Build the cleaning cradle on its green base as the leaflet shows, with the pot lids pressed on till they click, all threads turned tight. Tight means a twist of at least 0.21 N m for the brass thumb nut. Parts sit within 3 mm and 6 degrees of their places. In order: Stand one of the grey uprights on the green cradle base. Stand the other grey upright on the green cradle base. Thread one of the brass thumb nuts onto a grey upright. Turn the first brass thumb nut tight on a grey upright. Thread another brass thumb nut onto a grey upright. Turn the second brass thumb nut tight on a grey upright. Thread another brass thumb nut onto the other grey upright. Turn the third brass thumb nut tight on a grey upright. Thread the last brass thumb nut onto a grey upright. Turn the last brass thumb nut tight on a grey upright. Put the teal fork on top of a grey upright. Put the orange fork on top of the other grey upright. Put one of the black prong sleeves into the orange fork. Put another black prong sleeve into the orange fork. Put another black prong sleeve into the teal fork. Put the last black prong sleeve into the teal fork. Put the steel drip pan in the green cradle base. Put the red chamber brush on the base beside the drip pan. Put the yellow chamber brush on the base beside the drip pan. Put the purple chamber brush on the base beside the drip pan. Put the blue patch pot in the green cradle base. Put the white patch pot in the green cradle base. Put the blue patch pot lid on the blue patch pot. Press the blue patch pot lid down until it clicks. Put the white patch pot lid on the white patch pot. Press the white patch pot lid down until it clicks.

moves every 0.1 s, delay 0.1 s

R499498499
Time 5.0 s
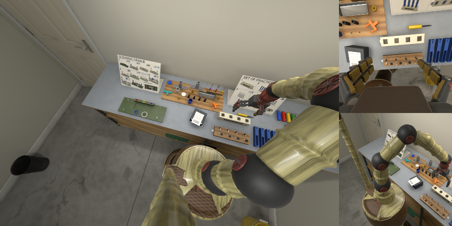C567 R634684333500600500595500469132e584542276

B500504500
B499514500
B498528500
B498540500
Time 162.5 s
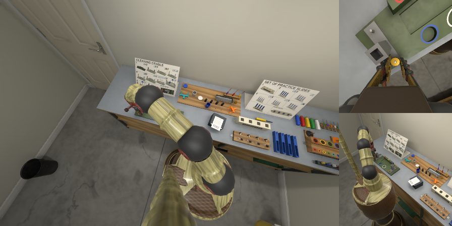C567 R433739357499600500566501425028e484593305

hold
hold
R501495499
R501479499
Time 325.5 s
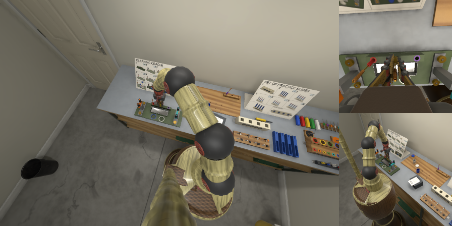C567 R482733374500600499596500473009e511581316

hold
hold
R500499499
hold
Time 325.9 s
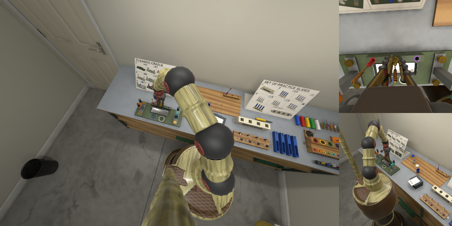C567 R482733374500600499596500473022e511581316

hold
R501494498
R501479498
R501461499
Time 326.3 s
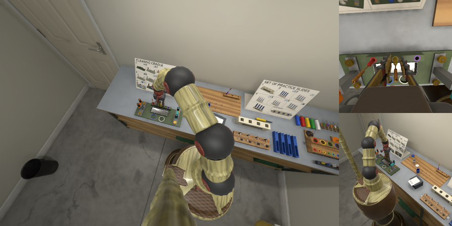C567 R482732374500600499596500473026e511581316

R502444500
R506437500
R516440502
R528449505500500500510
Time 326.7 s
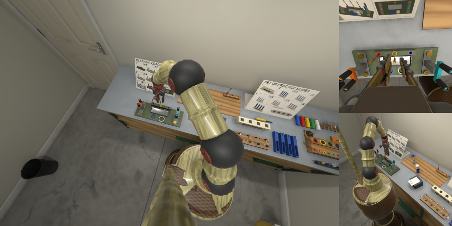C567 R483711374500600500596500473026e515568309

R544462509
R556473511
R563486512
R564494512
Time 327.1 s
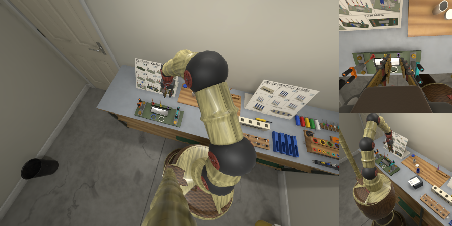C567 R505696379499600500596501473027e529557305

R565499511
R565500512
R565501512
R565502512
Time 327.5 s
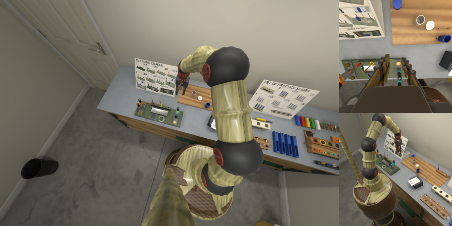C567 R527697384499600500596501473036e538556306

R565502512
R566502512
R565501512
R565501512
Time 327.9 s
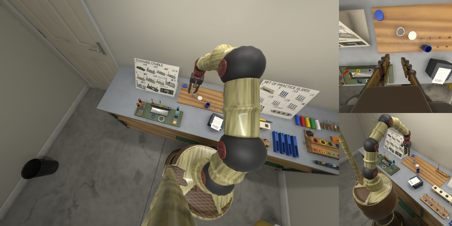C567 R557698390499600499596501473036e554559311

R565502512
R565502512
R565502512
R565501512
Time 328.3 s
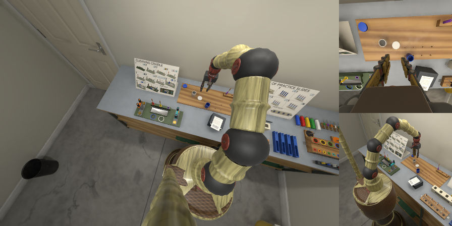C567 R580700394499600499596500473036e563563314

R565501512
R564501512
R564501512
R564502512501501500500
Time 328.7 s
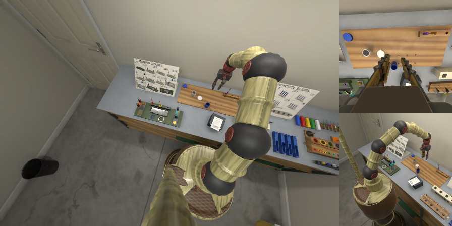C567 R609701400500600499596500473036e580572318

R565502512
R564504512501500499500
R558512511
R548522508
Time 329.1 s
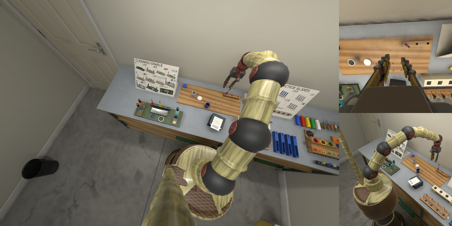C567 R632703405499600500596501473036e590581321

R533532505
R518535503
R506530500
R500520499
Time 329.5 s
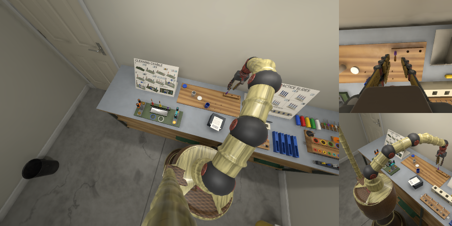C567 R644716407499600499596501473036e598596325

R498509499
hold
hold
hold
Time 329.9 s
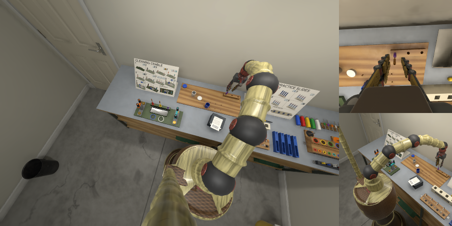C567 R644720407500600500596500473036e600599326

hold
hold
R498499500
R497499500
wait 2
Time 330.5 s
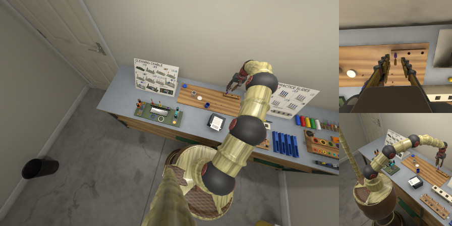C567 R644720407500600500596500473036e599600326

hold
R500512498
R501527499500500500471
R500537498
R500532500
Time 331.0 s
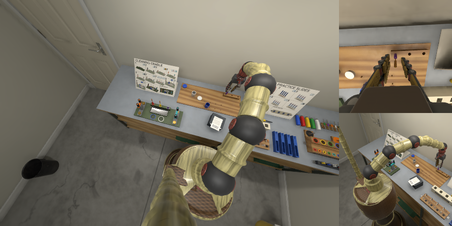C567 R644728408500600500596500473036e600607328

R499519498
R499506498
R499498498
hold
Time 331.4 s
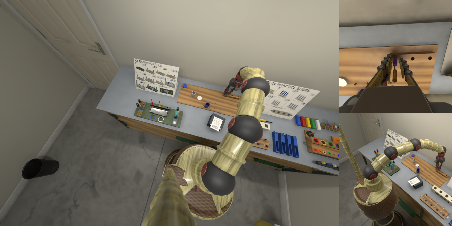C567 R644735407500600500596500473018e600610328

hold
hold
R499480499500500500497
R497462498500500500497
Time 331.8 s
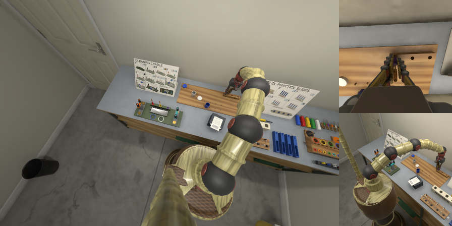C567 R644735407500600500596500473009e600609328

R488451496501500500497
R474456491500500500497
R458464488500500500497
R445472486500500500497
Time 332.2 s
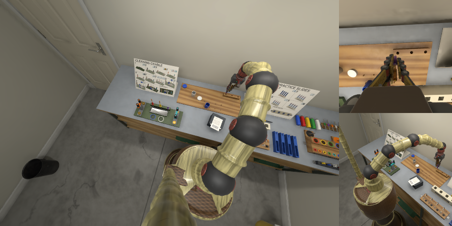C567 R639720406500600501596500473009e596595325

R437483483499500500497
R435489482
R435494481499500501500
R435495481
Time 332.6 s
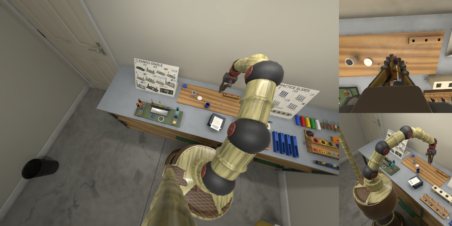C567 R616712400501600501596499473009e584579321

R435495481
R435495481
R436495482
R436496481
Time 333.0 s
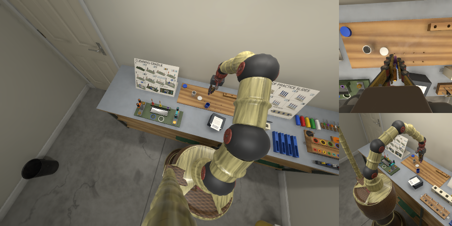C567 R589710393501600501596500473009e570570317

R436495481
R436495481
R436494482
R436495481
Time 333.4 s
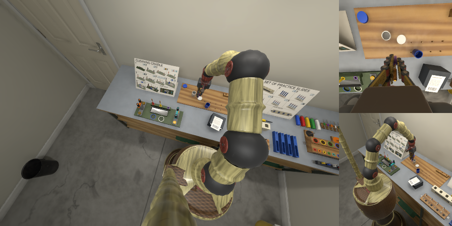C567 R563709386501600501596500473009e557564313

R436496481
R436496482
R436495482
R436497482
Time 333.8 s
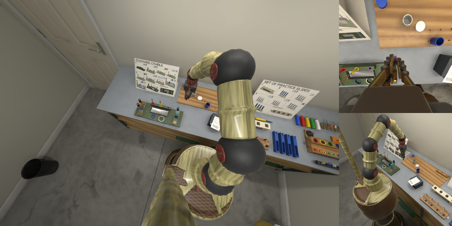C567 R537708379501600501596500473009e544560309

R437501482
R439507482
R447517484
R458526488
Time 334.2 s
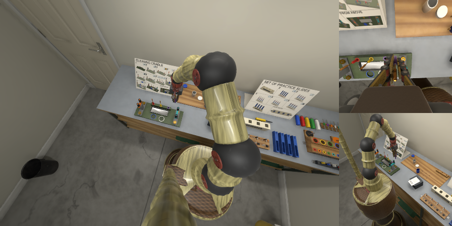C567 R511709372501600501596500473009e530560306

R475529493
R489526497
R497519499
R500513498501500501500
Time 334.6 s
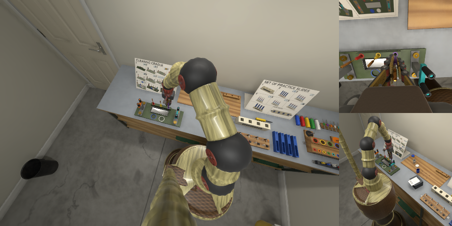C567 R500721369500600500596500473009e523568310

R501506498
hold
hold
hold
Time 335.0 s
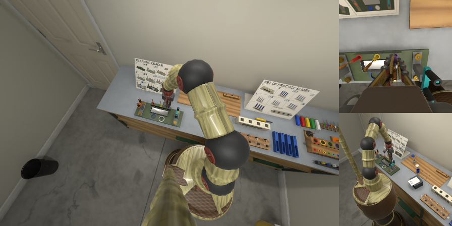C567 R499724369500600501596501473009e522569311

hold
R502498499
hold
hold
hold
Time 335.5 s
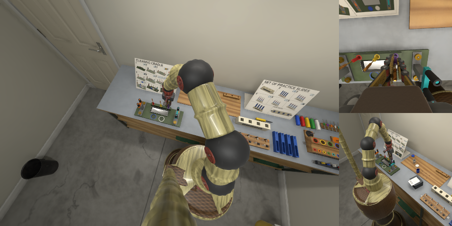C567 R499724369499600501596501473009e522569311

R501503498
R501508498500500499500
R501513498
R500514499
